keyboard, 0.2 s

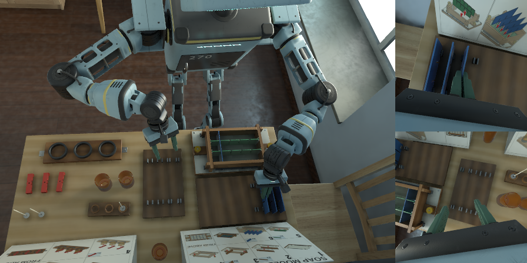R -10 953 404, 22 91 -36, -86 0 -51, 60. L 381 1065 283, 4 91 -41, -100 0 -10, 2. Base. Camera 1914, 10 88 46, 99 -11 0

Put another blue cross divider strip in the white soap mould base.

L> r10 x2
